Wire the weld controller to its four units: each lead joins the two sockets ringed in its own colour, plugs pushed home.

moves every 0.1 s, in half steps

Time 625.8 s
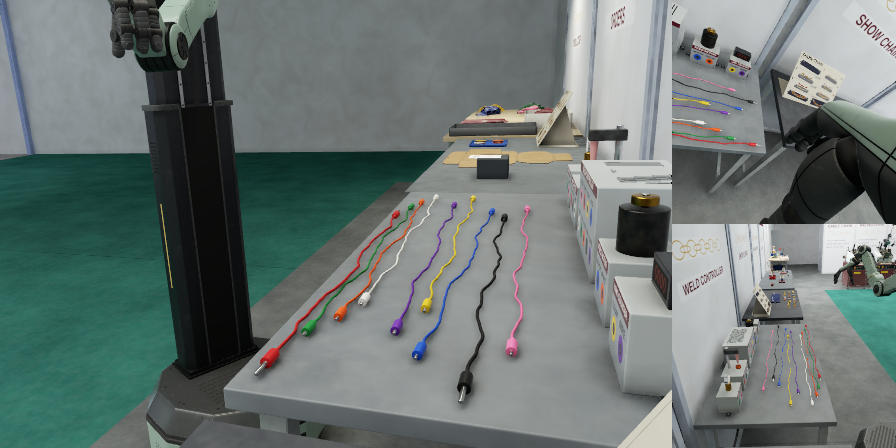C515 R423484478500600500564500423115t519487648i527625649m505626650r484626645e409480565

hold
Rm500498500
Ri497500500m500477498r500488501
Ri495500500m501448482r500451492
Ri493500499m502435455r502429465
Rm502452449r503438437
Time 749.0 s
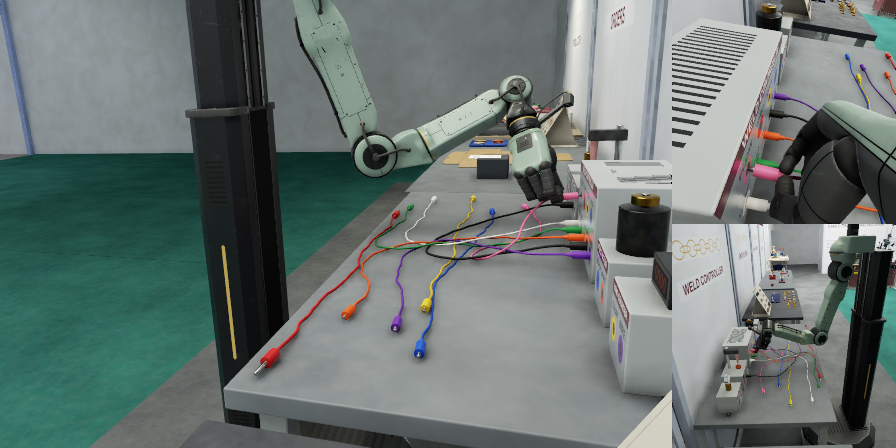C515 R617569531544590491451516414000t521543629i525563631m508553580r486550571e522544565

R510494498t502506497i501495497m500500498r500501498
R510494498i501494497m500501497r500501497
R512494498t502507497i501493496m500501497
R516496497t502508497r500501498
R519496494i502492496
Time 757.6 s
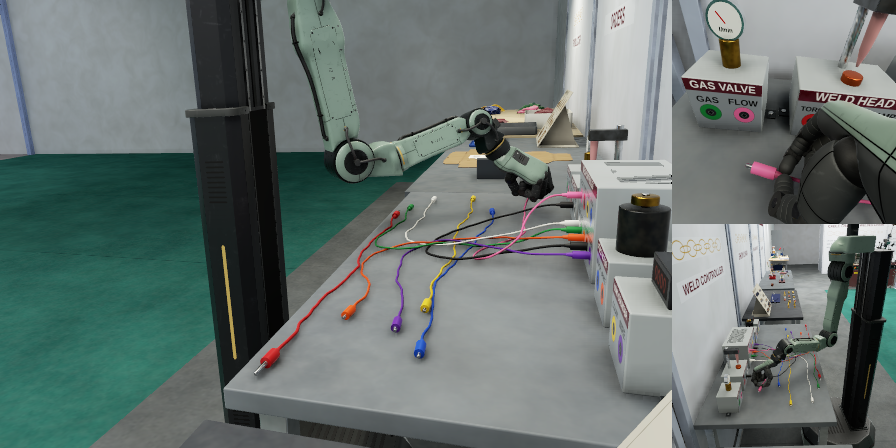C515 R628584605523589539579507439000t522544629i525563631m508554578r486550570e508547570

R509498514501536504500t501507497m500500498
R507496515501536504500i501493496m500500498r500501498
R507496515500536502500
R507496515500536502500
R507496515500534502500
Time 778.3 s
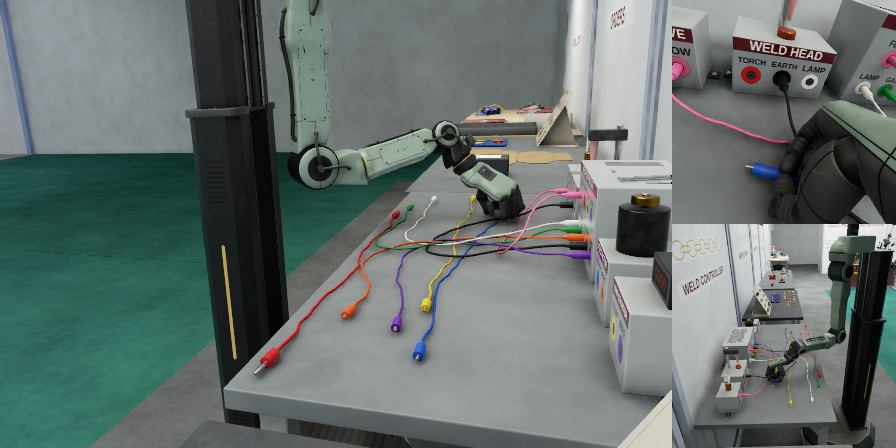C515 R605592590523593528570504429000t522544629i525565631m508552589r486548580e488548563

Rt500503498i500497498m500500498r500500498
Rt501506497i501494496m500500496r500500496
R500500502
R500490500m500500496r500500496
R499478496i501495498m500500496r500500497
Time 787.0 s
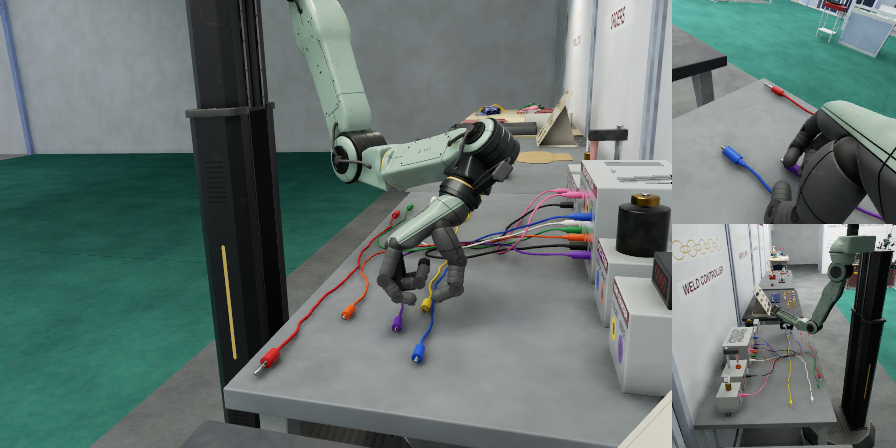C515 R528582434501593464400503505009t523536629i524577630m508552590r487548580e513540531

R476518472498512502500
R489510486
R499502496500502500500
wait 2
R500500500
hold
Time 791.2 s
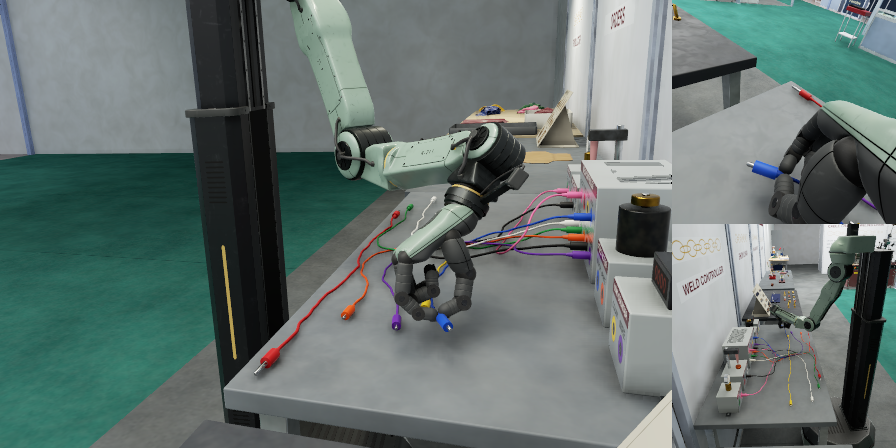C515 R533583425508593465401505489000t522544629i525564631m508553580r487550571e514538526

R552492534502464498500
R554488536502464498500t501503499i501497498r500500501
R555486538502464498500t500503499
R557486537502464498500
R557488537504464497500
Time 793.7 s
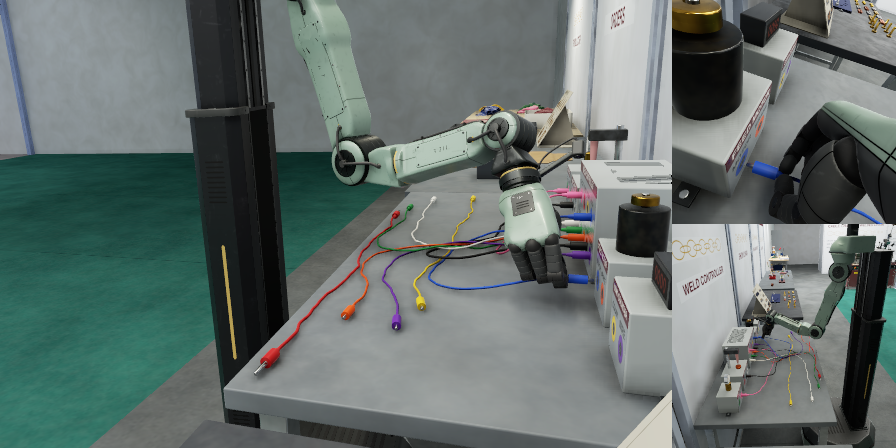C515 R587584454536593499461514409000t522544629i525564631m508553579r487551571e514543543

R513500495i501496498
R512500498
R512500498
R514498497t501505498
R516498497i501495498m500500499r500500499
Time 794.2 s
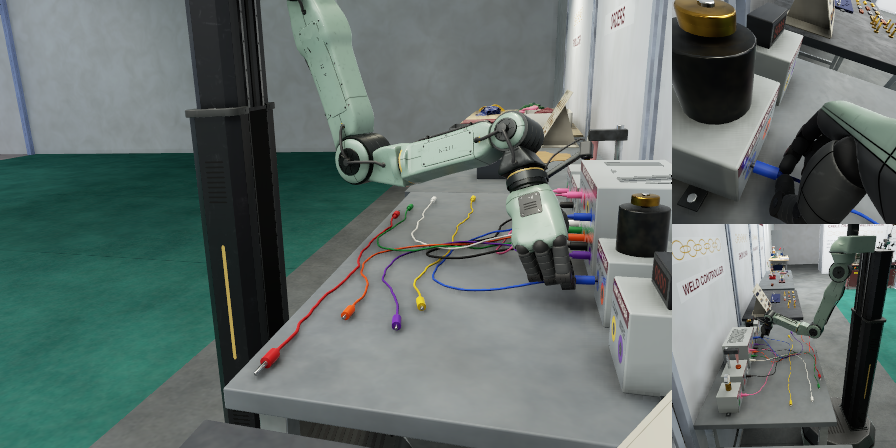C515 R589584453535594499461514409000t521545629i525564631m508553580r487551571e516543542

R518496496t502506497i501494497m500500498r500500498
R518496498m500501497r500501497
R518496498t502507497i501493497
R520496498i502493496
R520496498m500500499
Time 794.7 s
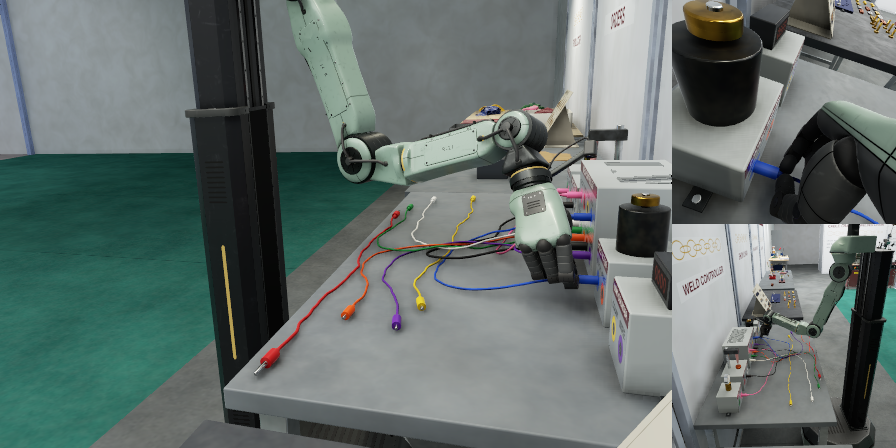C515 R590584453535594499460514409000t521545629i525565631m508554577r487552568e517542541

R516496499
R512498498i501492496r500500499
R509498496
hold
R510498498
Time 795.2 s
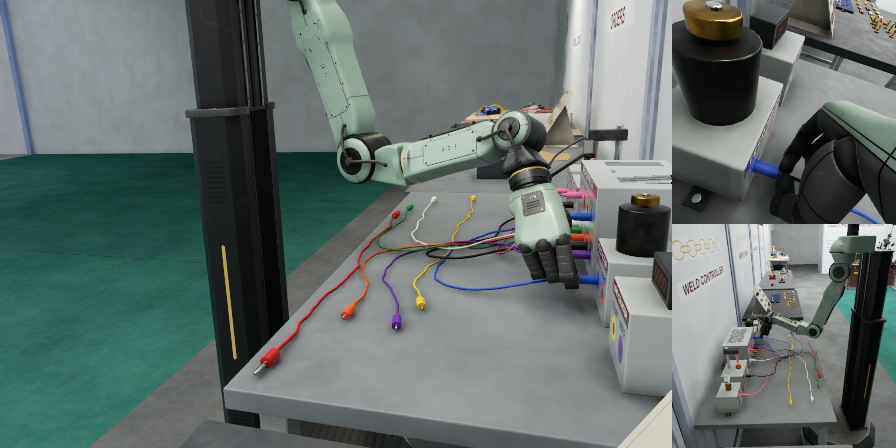C515 R590584453535594499460514409000t522545629i525565631m508554576r487552567e517542541

hold
hold
R504500499t502505497i501494497m500500501r500500501
R500500500t501499498i500501498m500499506r500498505
Rt501493500i499509499m500498509r500498506
Rt500491501i498512500m500500508r500497509
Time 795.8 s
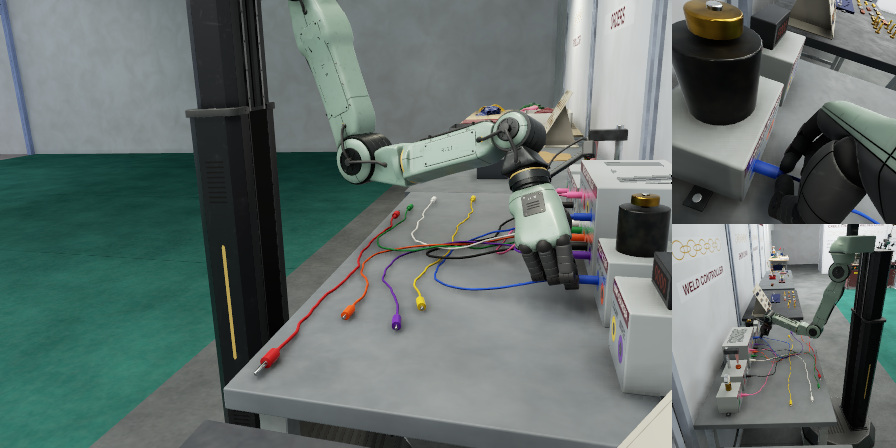C515 R591584453536593499461514409000t522542628i525569630m508552583r487550572e516543542

Rt500491501i498511501m499500507r500498508
R498500502t500495500i499505500m499500506r500499506
R498498502t500499500i500501500r500500503
R493488506m500500502
R487476515500498500500
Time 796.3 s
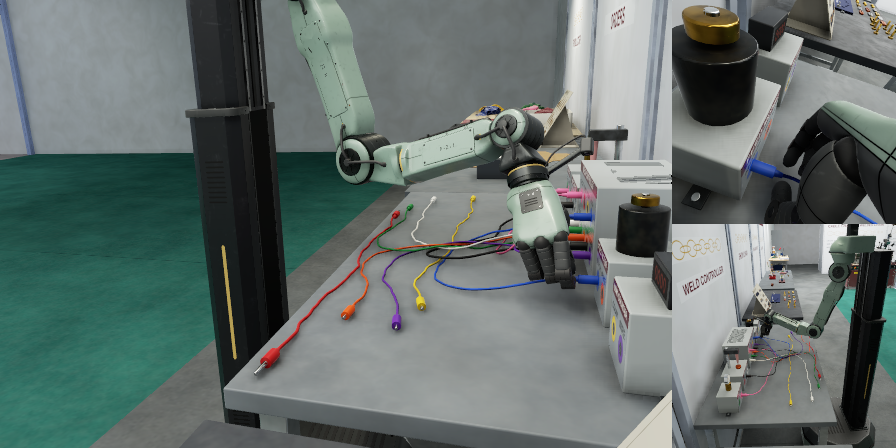C515 R589582454536593499461514409010t522536629i524577630m508552590r487548579e516543542

R483464538498492500500
R482458563498488502500
R487464584499484504500
R494470599499480504500
R499478604499476504500
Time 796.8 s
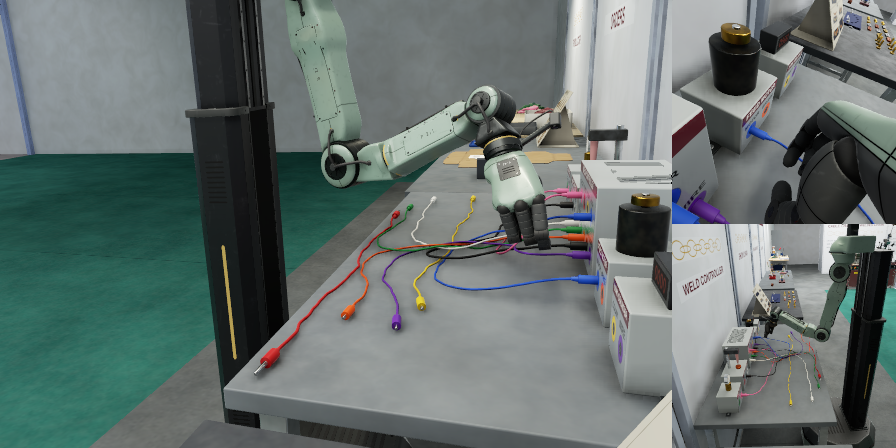C515 R586573475533594502474511404010t522536629i524577630m508553590r487548579e508546552

R500482606499476504500
R500488610501478504500
R502490610501476506500
R500494610501476506500
R498496611501478506500
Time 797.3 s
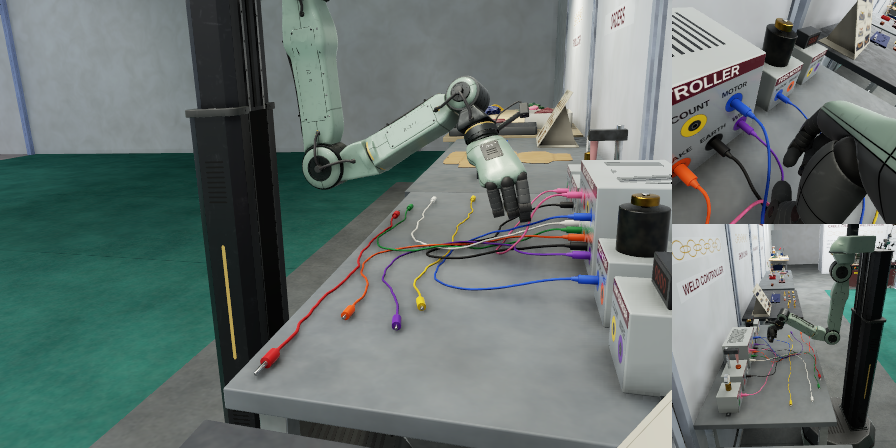C515 R586570505528596507494508401010t522536629i524577630m508553590r487548579e496548562

R498498611501478504500
R498500609501478504500
R498502611501476504500
R497504611501476504500
R494504609500476502500
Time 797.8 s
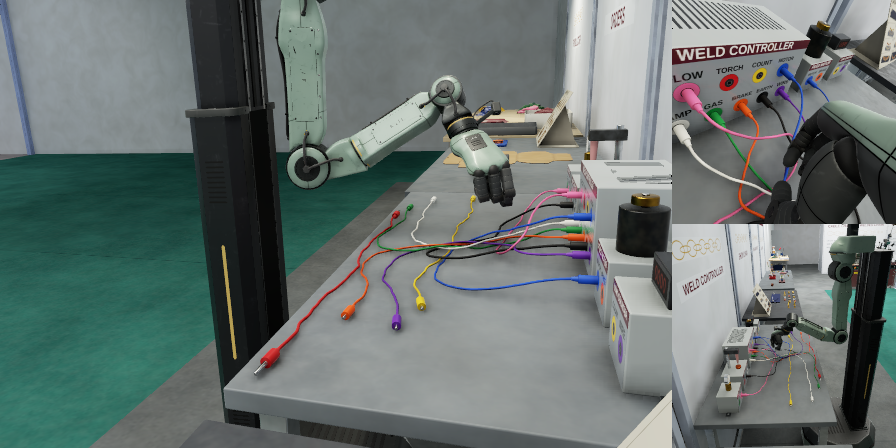C515 R585570536522597510515507401010t522536629i524577630m508553590r487548579e486548565

R492506610502476502500
R490508610502476502500
R490510610502476500500
R488512609502476498500
R486512609504474497500
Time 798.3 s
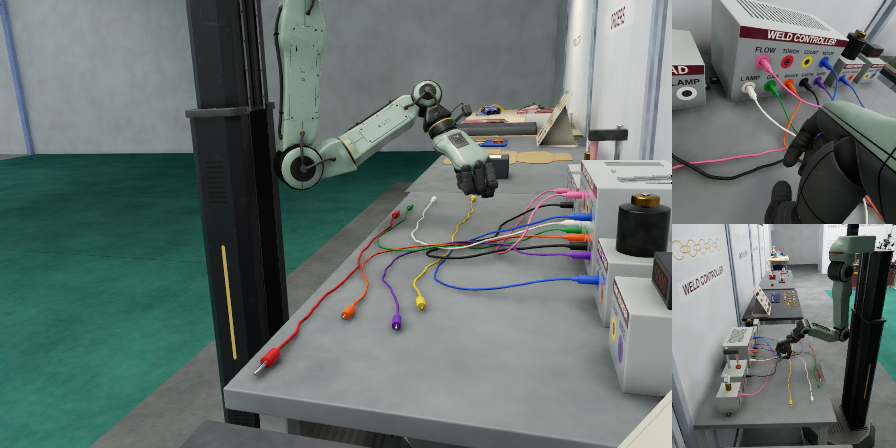C515 R582572566520597514536506407010t522536629i524577630m508553590r487548579e479548561

R482514610504474497500
R480514608503474495500
R477516607505472493500
R475516605507472492500
R471518604509472492500
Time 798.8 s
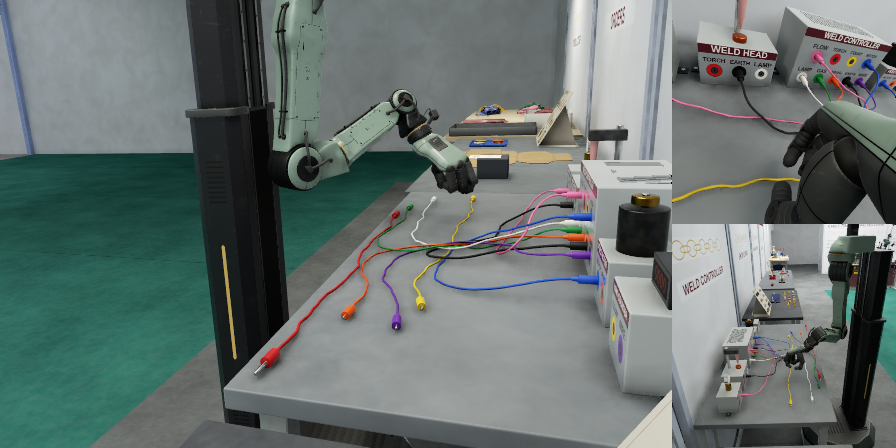C515 R576575595522595521558504419010t522536629i524577630m508553590r487548579e478547554

R469518605509472492500
R464520603508472490500
R462520602510470490500
R461522596512472491500
R463524587512474491500
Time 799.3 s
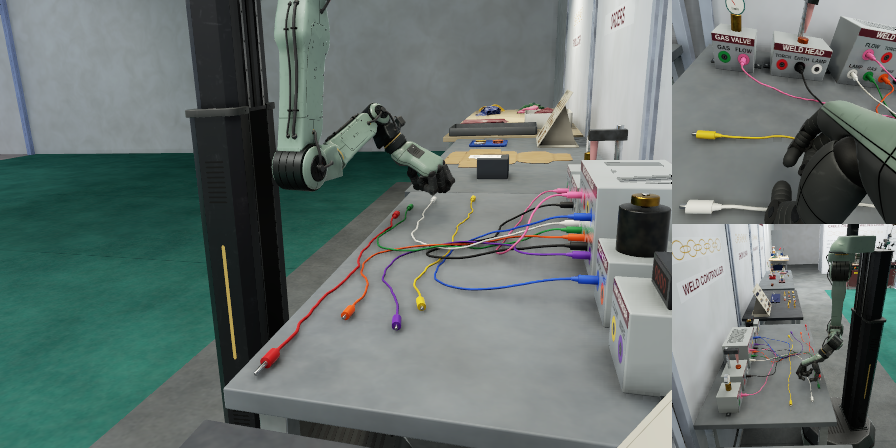C515 R566580622524591534577503436010t522536629i524577630m508553590r487548579e481546548

R475526566511480494500
R489522545507488496500
R497514523
hold
hold
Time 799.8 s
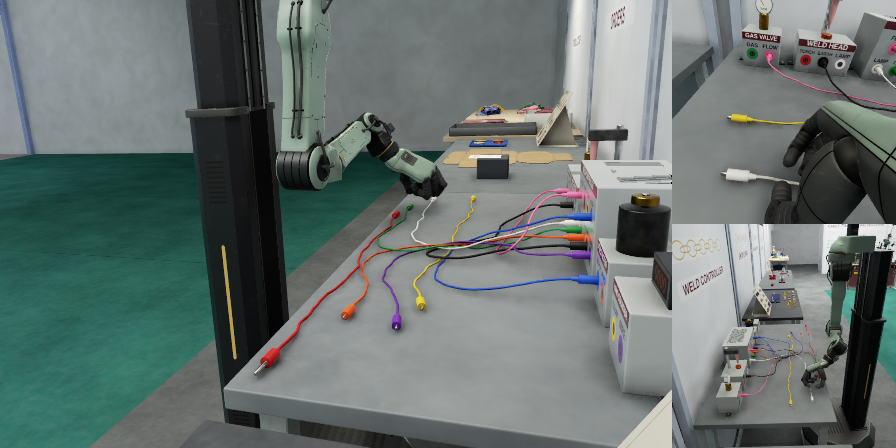C515 R563584631524589539582503442010t522536629i524577630m508553590r487548579e483547548

hold
R513502516
R525510534
R528524537
R523534532
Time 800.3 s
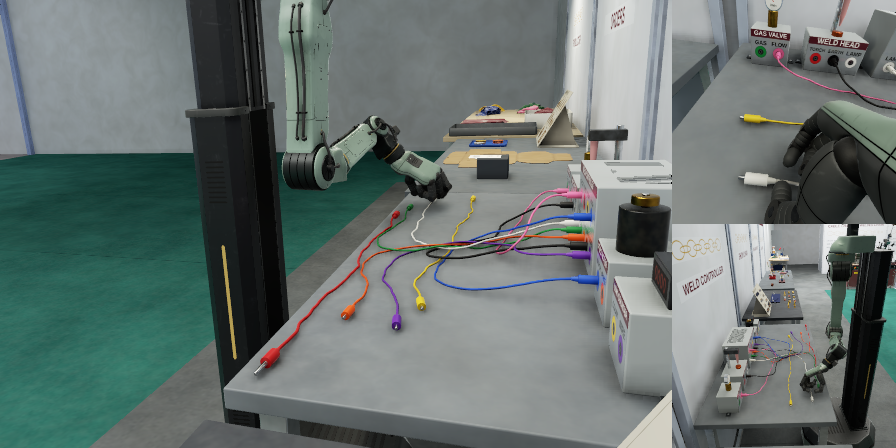C515 R568588637524589539582503442010t522536629i524577630m508553590r487548579e485548554

R512534518
R503526504
R500514498
hold
hold
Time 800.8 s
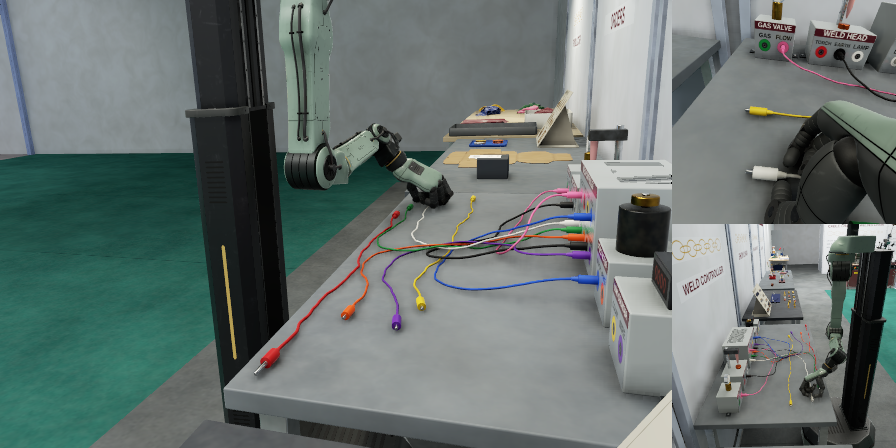C515 R569592639524589539582503442009t522536629i524576630m508553590r487548579e487548556

Rt500503500i500497501
Rt500504500i500496501
Ri500495500
Rt500503500i500495500
Ri501495500
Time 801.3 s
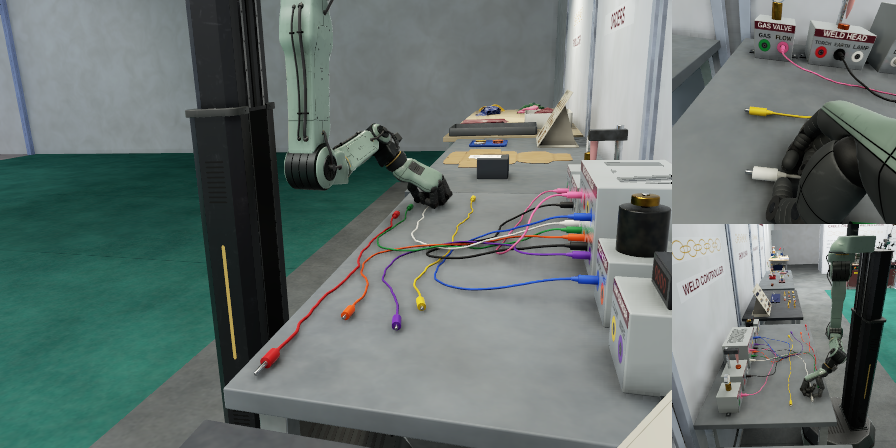C515 R569592638524589539582503442002t522540629i524571630m508553590r487548579e486548556

Ri501495500
Rt500503500i501495500
Rt500503500i500495500
Rt499504500i500495500
Rt500501499i500499499m500500499
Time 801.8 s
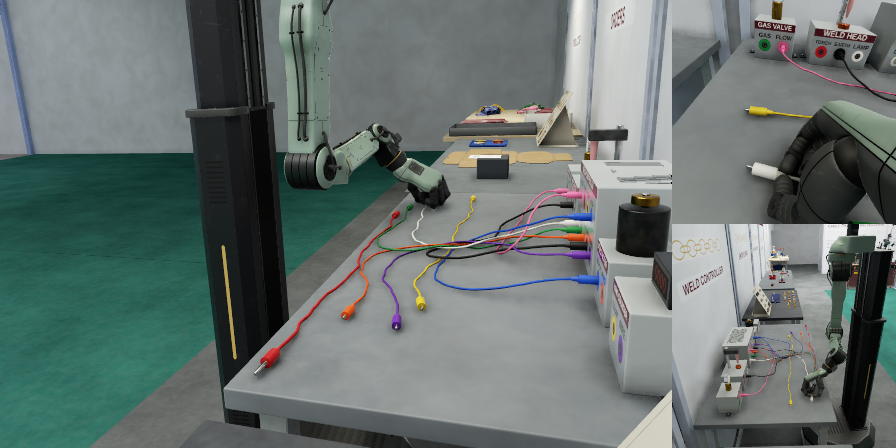C515 R569592639524589539582503442000t523543629i525565631m508553590r487548579e486548556

Rt500504498i501496498m500500497r500500498
Rt500506497i501494497m500500496r500500496
R500496500t500504498i501496498m500500496
R502484498500502500500t500503499i500497499m500500496r500500496
R505470493500506500500i500498499m500500496r500500497
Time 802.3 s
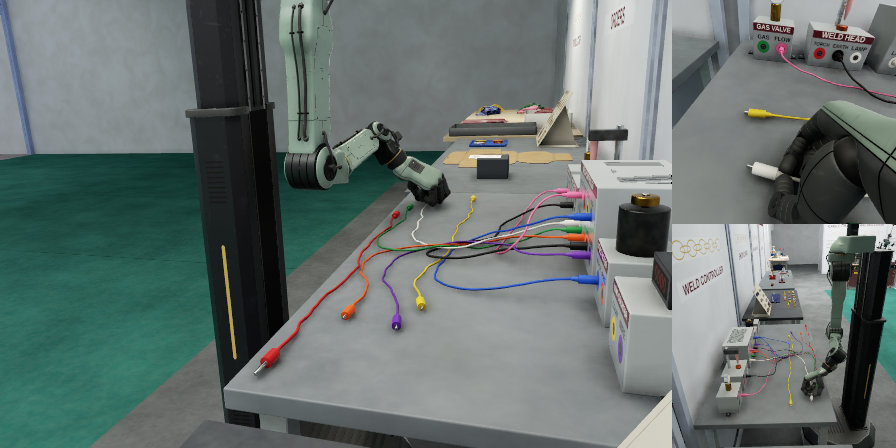C515 R569590638524589539581503441000t522544628i525564630m508553584r487548575e487548556

R511458485500510500500m500500496r500501497
R523460471500518502500r500501498
R533468452500528502500
R541478442500536502500i500497499m500500499r500501499
R546484437500538502500t500504498i501496498m500500498r500501498
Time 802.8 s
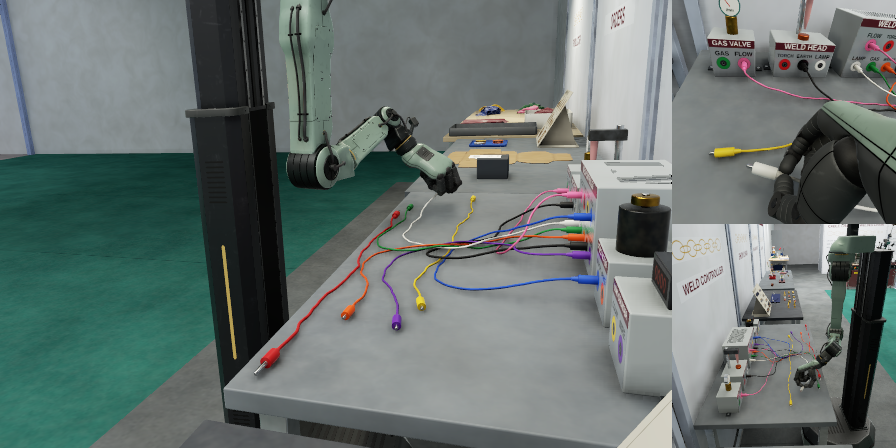C515 R578582626531589533565505424000t522544629i525564631m508553581r487550572e488548559

R547488433500540502500t500505498m500501497r500501497
R549488431500540502500t500506498i501495498
R551486430500538502500i501495497m500501497r500501498
R550488428502538502500t501506497i501494497r500501498
R554490427502540502500t501507497
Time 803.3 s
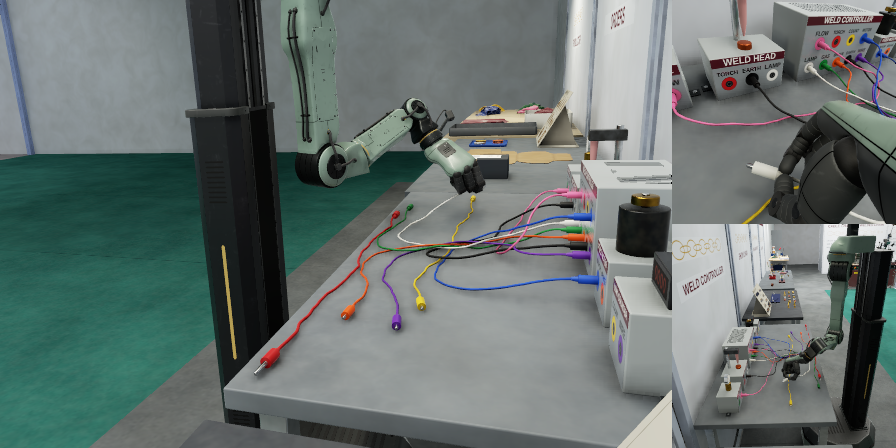C515 R592578606539589522533509406000t522544629i525564631m508554576r487551568e492548566

R556494425500540502500m500500499
R556498425500540500500
R556504427500540500500
R554506427500540502500
R551508430502538502500
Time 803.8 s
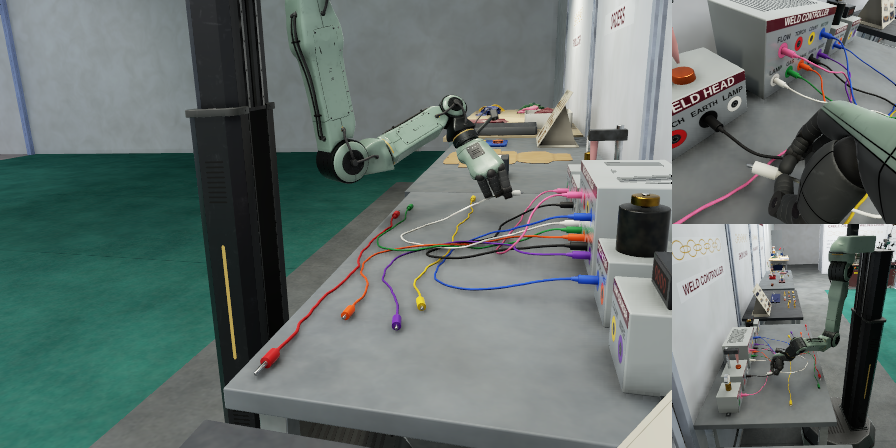C515 R607579585543590508496511401000t522544629i525564631m508554576r487551568e504547572

R547510433502538500500
R544512436502540500500
R545514440502536500500
R547516443502530500500
R546516456502524500500
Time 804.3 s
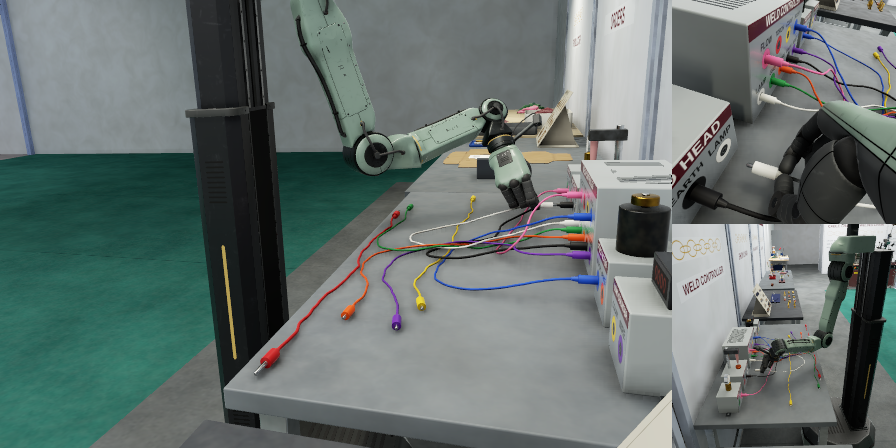C515 R620583568544590497465514407000t522544629i525564631m508554576r487551568e520544574

R539512471500514500500
R525506485
hold
R500500500t501506497
Rt500504498i500496498
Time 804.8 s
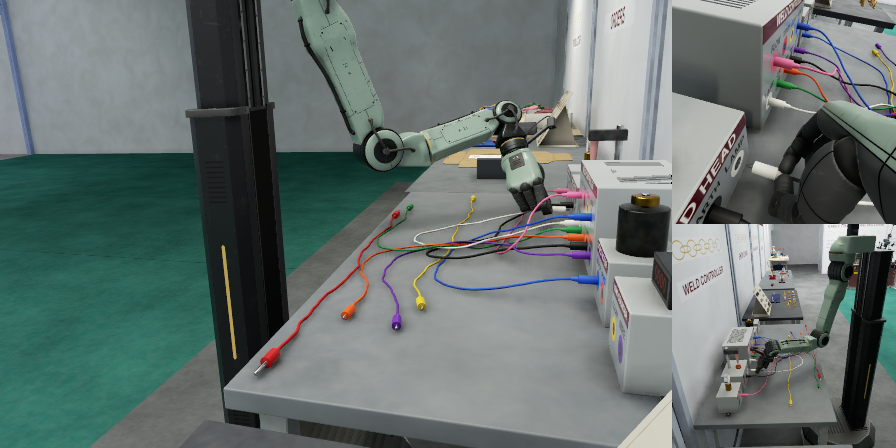C515 R624584565544590495461514409000t522544629i525564631m508554576r487551568e526542575

Rt500503498i500497498m500499502r500500502
R504502499m500499503r500499502
R510502498500498500500r500499502
R513502495m500500502r500499502
R515500495
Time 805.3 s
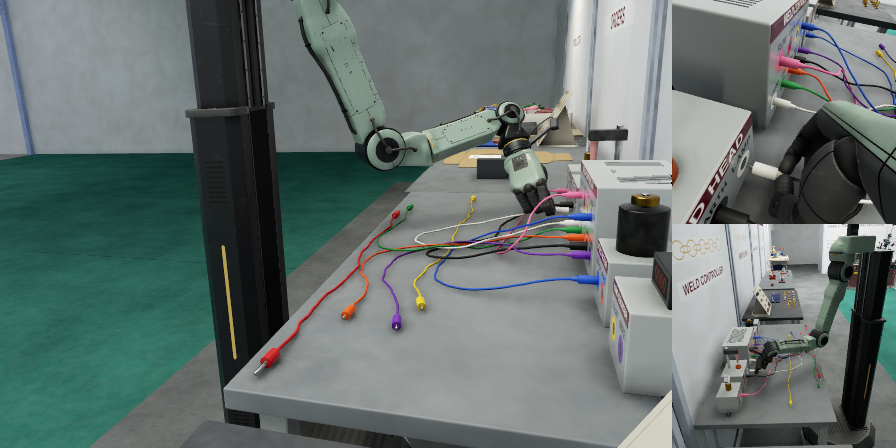C515 R627584564544590495462514409000t522544629i525564631m508553579r487550570e527542575

R515500495
R511500496
R513498495t501504498i501496498
R516498497t501505498i501495498r500500499
R518498496m500501498r500501498
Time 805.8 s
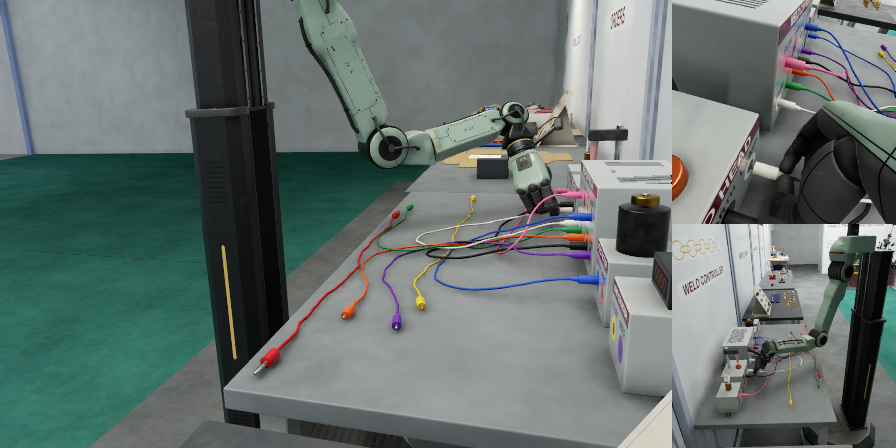C515 R628585564544590495462513409000t522544629i525564630m508553579r487550571e529541575

R520498496t501506498i501494498
R522496496i501493497m500501497r500501498
R525496495t502507497
R526494497
R524494497i502492496r500500499
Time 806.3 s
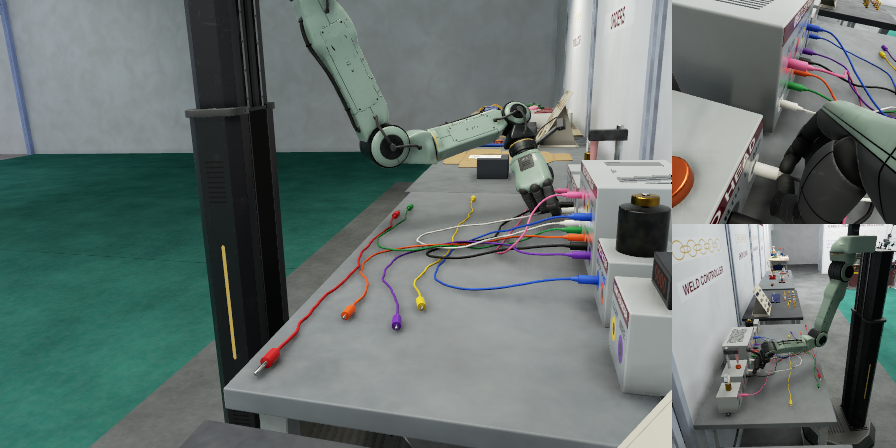C515 R629584563544590495462513409000t521545629i525565631m508554576r487551568e530540575

R520496498
R512498498502498498500
R510500498
R512500498
hold
hold
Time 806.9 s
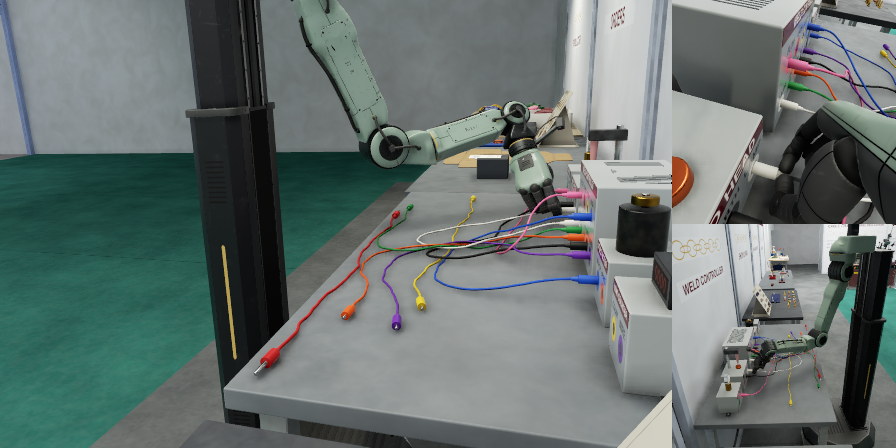C515 R629584563544590496462514408000t522545629i526564631m508554576r487551567e530540574

R506500499t501506497i500494497m500500501r500500501
R500500502t501500498i500501499m500499506r500498505
Rt500493500i498509500m500500507r500500508
Rt500491501i498512500m500499507r500498510
Rt500492501i498512501m500500507r500498508
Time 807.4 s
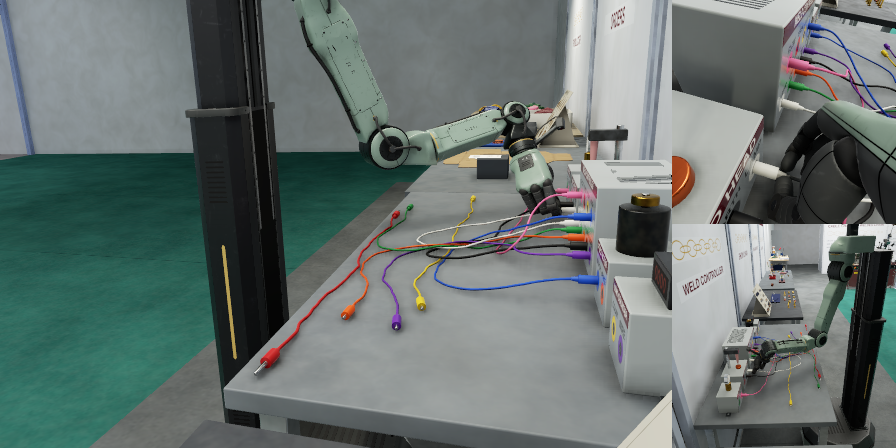C515 R629584563544589496462514408004t522540629i524571630m508554583r487550575e529541574

Ri499506500m500500504
Ri500502500m500500503
Rm500500502
R495494503i500499500
R485482507500498500500m500499502
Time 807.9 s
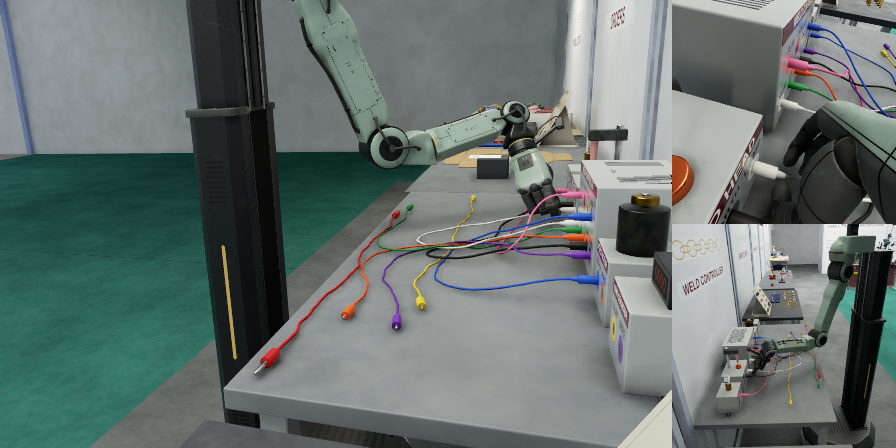C515 R629584564544590496462514408011t522535629i523577631m508553588r487548580e529541575

R475476517498490500500t500501500
R466476534498480500500
R464486544498470500500
R467498550496464499500
R470506553496462499500
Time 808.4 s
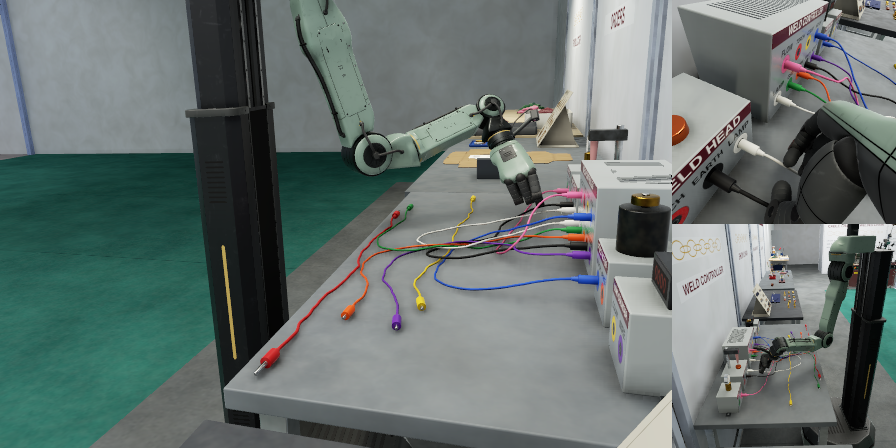C515 R621579574545589503483512402009t522536629i523577631m508552589r487548580e517545574

R469506556498462498500
R467504556498462498500
R463502559498462498500
R462502561498462498500
R462502561498462498500
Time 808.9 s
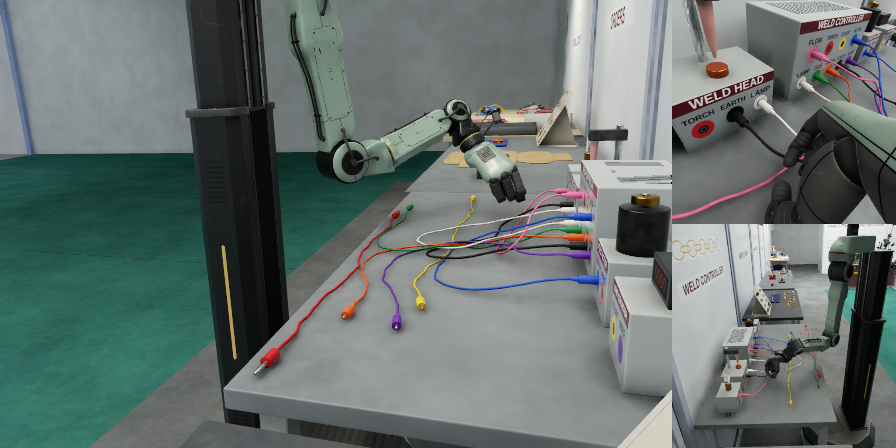C515 R611580590542589516519509402009t522536629i523577631m508552589r487548580e503547571

R464502561500460498500
R464504563500460498500
R464506561500462498500
R466506560500462498500
R468504560500462498500
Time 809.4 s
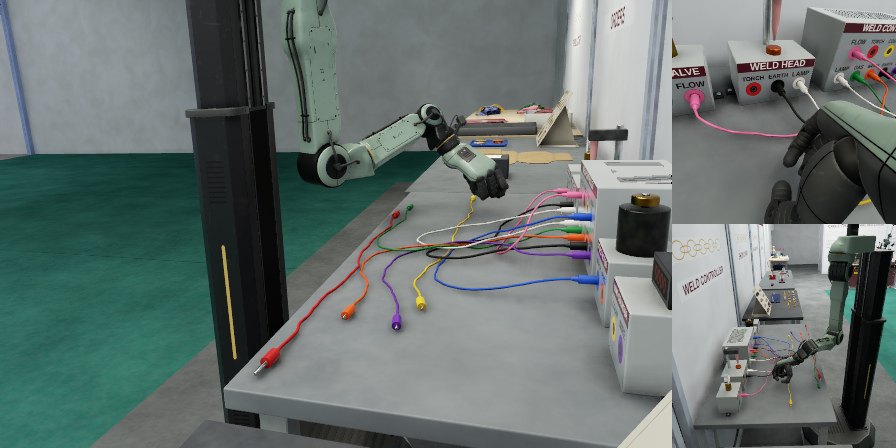C515 R601581608535589529553506416009t522536629i523577631m508552589r487548580e493548566

R467504556500460498500
R466502554500462498500
R468502552500464498500
R477506546500470498500
R489514537502478498500
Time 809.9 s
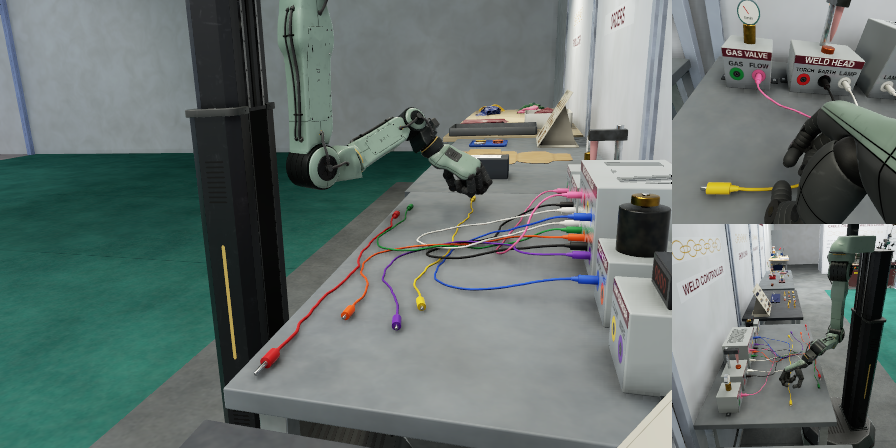C515 R592583623526589537579503438009t522536629i523577631m508552589r487548580e488548561

R497514525502488500500
hold
R500500502
R500500500500500500500
hold
R505500505
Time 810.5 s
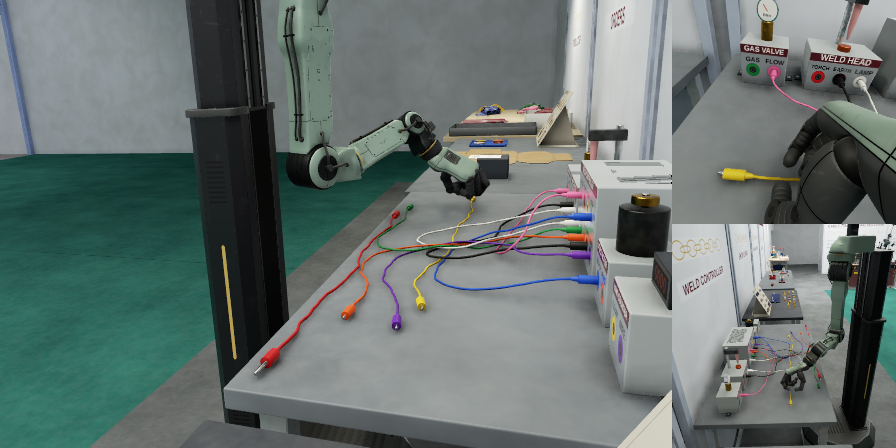C515 R591584626524589539582503443009t522536629i523577631m508552589r487548580e488548561

R511502516
R520506528500498500500
R529514539
R528522537500498500500
R515528521
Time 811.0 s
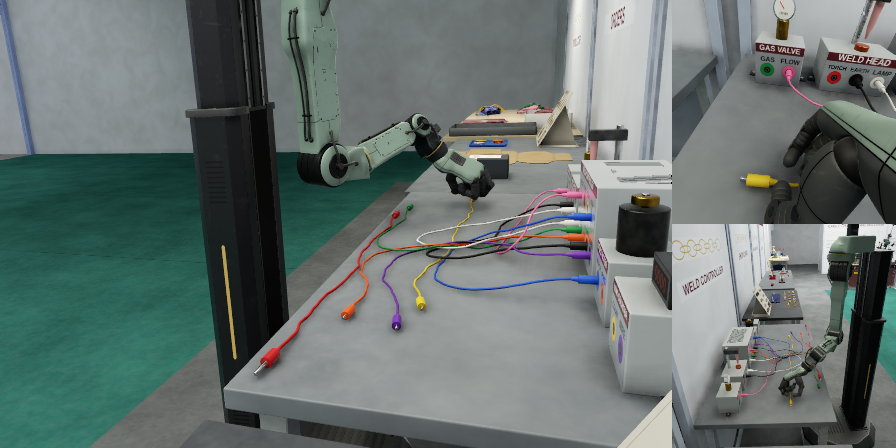C515 R597587634523589539583503444009t522536629i523577631m508552589r487548580e494548567

R504528507
R500522500
R500514498
hold
hold
Ri500499500
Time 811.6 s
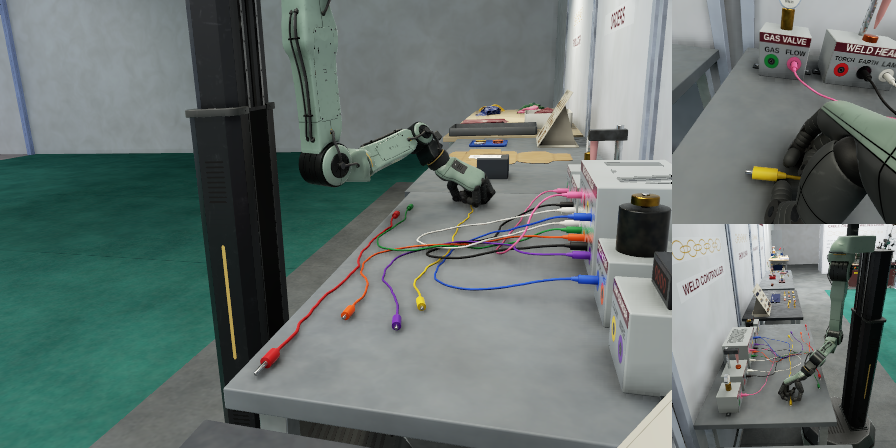C515 R598592635523589539583503444009t522536629i523576630m508552589r487548580e494548567

Rt500504500i501495501
hold
Ri500495500
Rt500502500i500495500
Ri500495500
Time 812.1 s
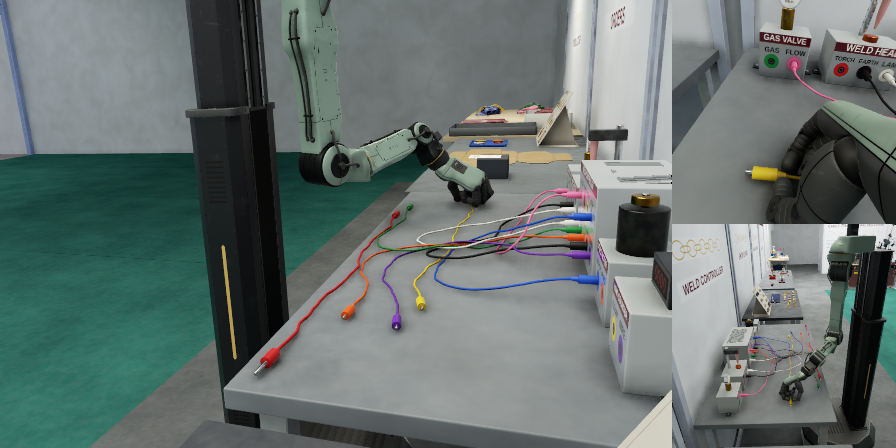C515 R598592635523589539583503444001t522540629i524569631m508552589r487548580e494548567

Rt500503500i501495500
Rt500504500i501495500
R500502500t500504500i501495500
Rt500501499i500499499
Rt500503498i500497498m500500498r500501498
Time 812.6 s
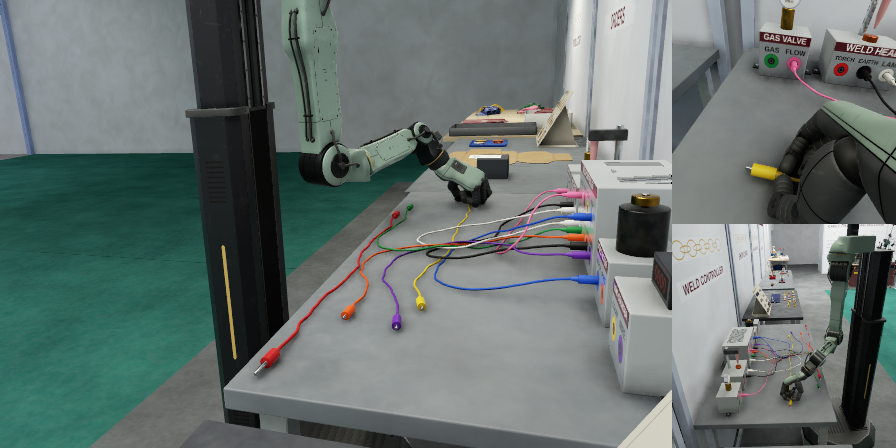C515 R597592635523589539583503444000t523543629i525565631m508552589r487548580e494548567

Rt500506497i501494497m500500496r500500496
R500500500t500505498i501495498
R500490498t500503499i501497499m500500496r500500496
R499478496500502500500i500498499m500500496r500500497
R499466486500506500500m500500496r500501497
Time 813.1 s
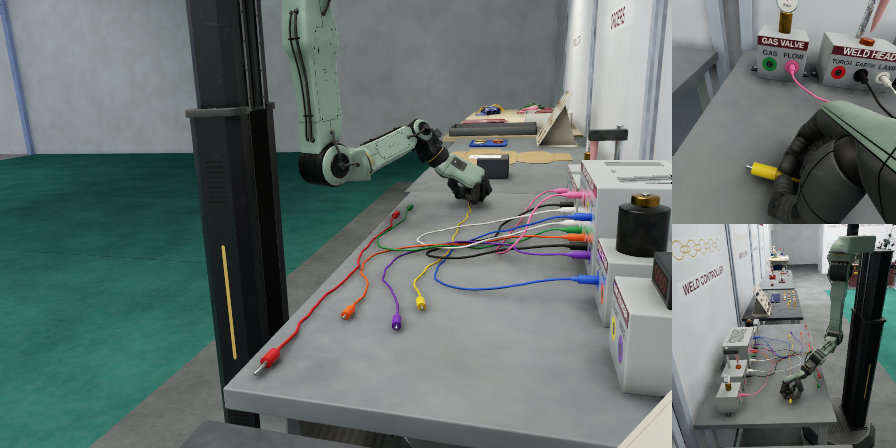C515 R597589634524589539582503443000t523543629i525564631m508552583r487548574e494548567

R500460469500510500500r500501498
R498462439500518502500m500501498r500501498
R494468413500528502500
R493476399500532502500
R494482393500534502500t500504498i501496498m500500499r500501499
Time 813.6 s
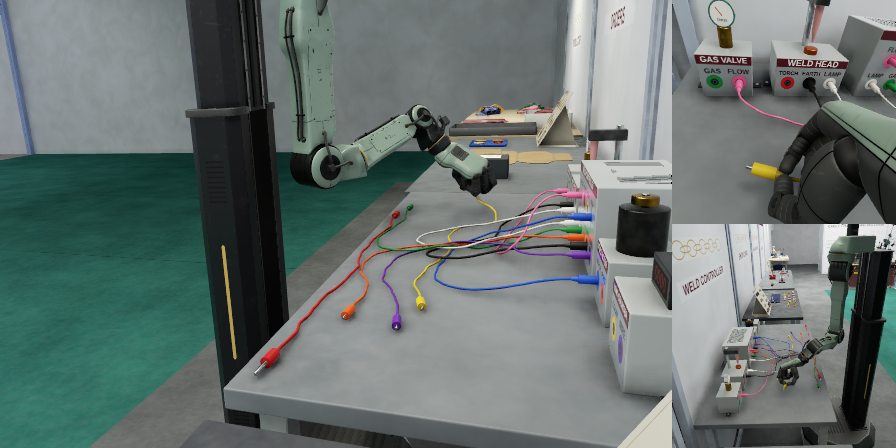C515 R596581613530589534567505426000t523543629i525564630m508553581r487549572e490548563

R496482393500534502500m500500498r500501498
R494482393500534502500t500505498i501495498m500500497r500501497
R494480395500534502500t501506498m500501497
R494480395500532502500t501507497i501494497r500501498
R494478393500532502500m500501498
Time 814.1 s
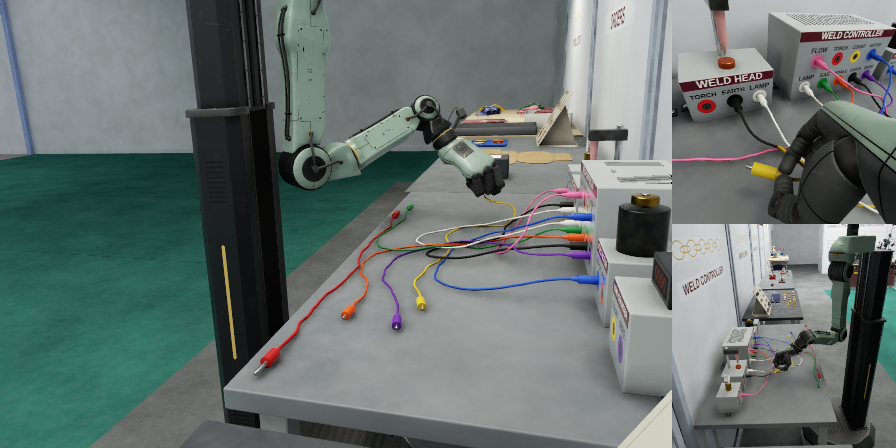C515 R595575584538589526542508410000t523544629i525563631m508554577r487551568e483548560

R494478393500534502500
R496480393500534500500m500500499
R496480395500532500500
R496480395500532500500
R496482393500534502500
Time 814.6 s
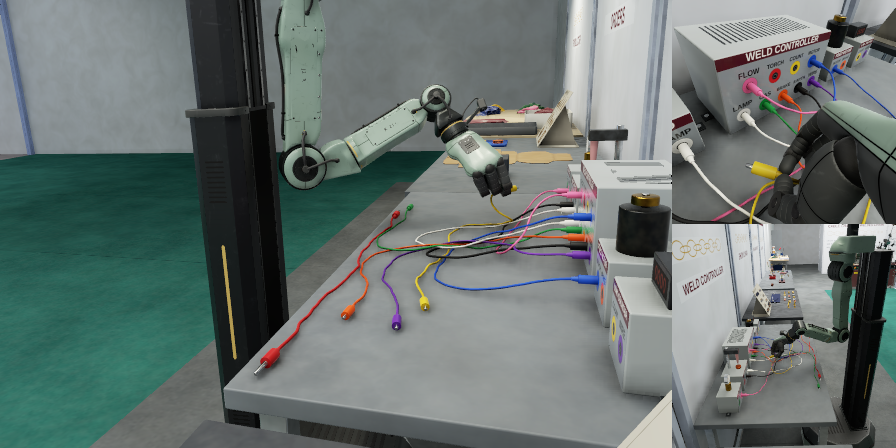C515 R594569554543589515513511401000t523544629i525563631m508554576r487551568e481548563

R498482392500534502500
R500484392500534500500
R502488391500534500500
R504490391500534502500
R510494392500536502500
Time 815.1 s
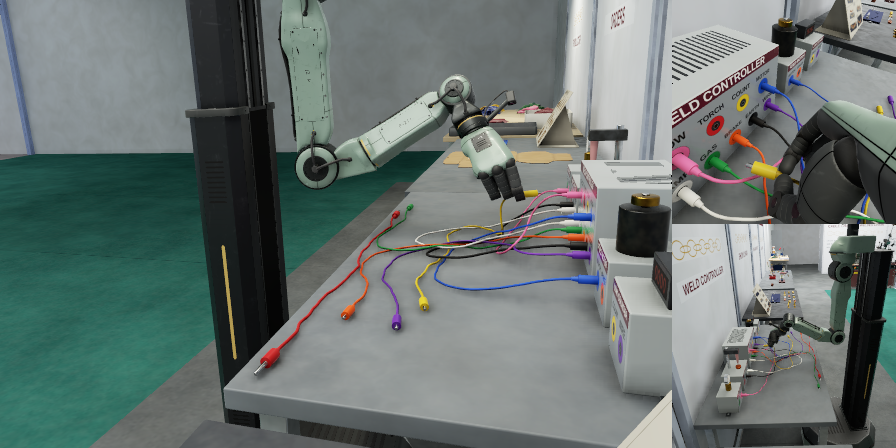C515 R594566524545589504482513403000t523544629i525563631m508554576r487551568e491548565

R517500394500536502500
R526504407500530502500
R533506424498524502500
R535508450498514500500
R531508473498506500500
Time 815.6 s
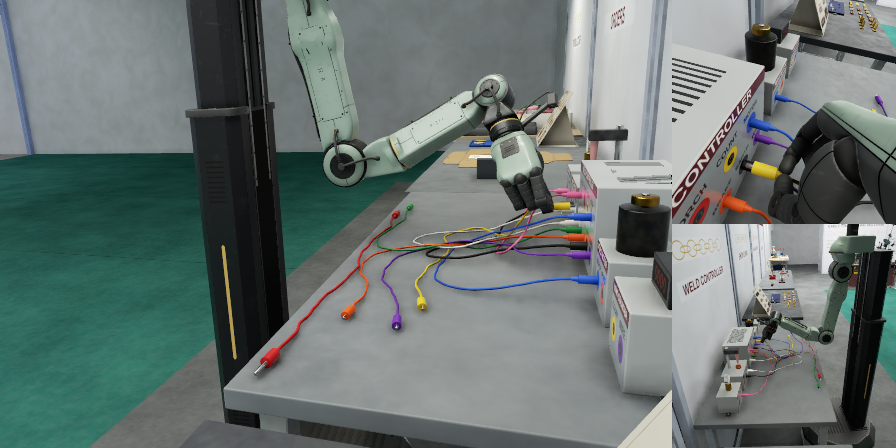C515 R601568504544590495462514409000t523544629i525563631m508554576r487551568e507547560

R518504488
R507500496i501495497r500500499
Rt500504498i500497498
Ri500497499m500499502r500500501
Rm500499503r500499503
